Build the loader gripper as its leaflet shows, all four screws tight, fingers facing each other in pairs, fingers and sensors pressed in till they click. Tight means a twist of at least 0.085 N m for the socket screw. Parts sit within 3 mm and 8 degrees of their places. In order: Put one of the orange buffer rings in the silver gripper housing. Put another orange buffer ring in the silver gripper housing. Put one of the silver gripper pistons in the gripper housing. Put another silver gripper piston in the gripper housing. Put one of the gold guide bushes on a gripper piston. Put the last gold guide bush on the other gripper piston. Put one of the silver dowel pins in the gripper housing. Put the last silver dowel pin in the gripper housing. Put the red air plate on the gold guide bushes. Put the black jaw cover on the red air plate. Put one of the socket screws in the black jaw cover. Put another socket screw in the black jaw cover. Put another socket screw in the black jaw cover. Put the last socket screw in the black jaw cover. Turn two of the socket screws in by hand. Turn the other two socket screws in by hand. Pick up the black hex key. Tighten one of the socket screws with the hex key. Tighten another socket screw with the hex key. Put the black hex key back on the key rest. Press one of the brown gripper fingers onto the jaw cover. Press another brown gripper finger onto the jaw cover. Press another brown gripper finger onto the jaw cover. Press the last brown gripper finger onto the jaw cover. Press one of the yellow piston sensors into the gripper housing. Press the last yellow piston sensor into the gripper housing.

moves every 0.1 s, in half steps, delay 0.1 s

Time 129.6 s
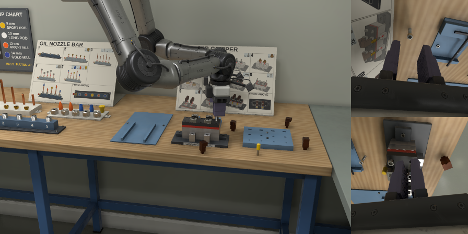C520 R536615562500600500507500400009e473563510 L539625631500600500481500402030e470571674

R501504498
R500508497
R498508499
R500508500
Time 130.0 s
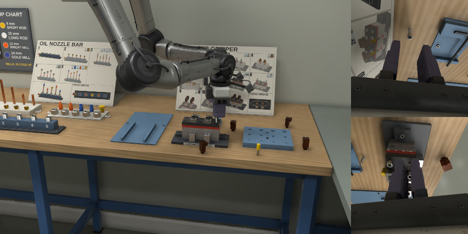C520 R536616562500600500507500400009e473563510 L539625631500600500481500402030e470571674

R500510500
R500510500
R500510500
R500510500498500499500
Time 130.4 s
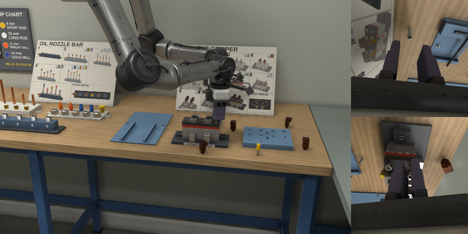C520 R536618562500600500507500400009e473563511 L539625631500600500481500402030e470571674

R500512500
R500512500
R500512500
R500510500
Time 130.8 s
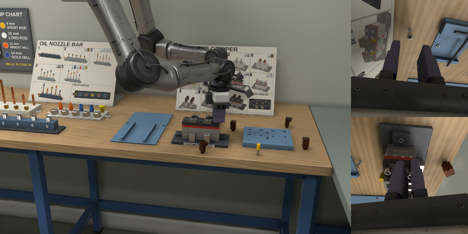C520 R536621562500600500507500400009e472564512 L539625631500600500481500402030e470571674

R500506500
hold
hold
R501502498500500500510
R501502498500500500509
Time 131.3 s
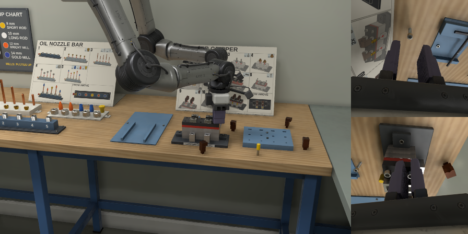C520 R536622562500600500507500400009e472564512 L539625631500600500481500402030e470571674

hold
hold
hold
R499498502
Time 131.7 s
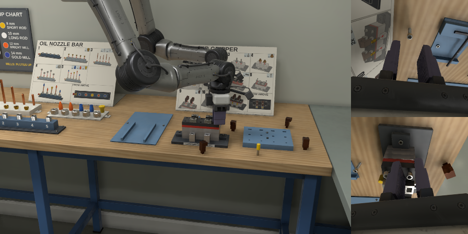C520 R536622562500600500507500400019e472564512 L539625631500600500481500402030e470571674

R500490500500498500500 L500508500
R500474500500496500500 L497520500
R514460501500482500512 L494532501
R536450503500456500500 L494542501
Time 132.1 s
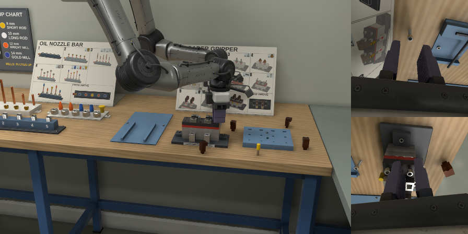C520 R536620562500600500508500400018e473563511 L539627631500600500481500402030e470571674

R552454505500442500500 L500538500
R562470506500440500500 L501526498
R549494506499452502500 L500516500
R528514504499472502500
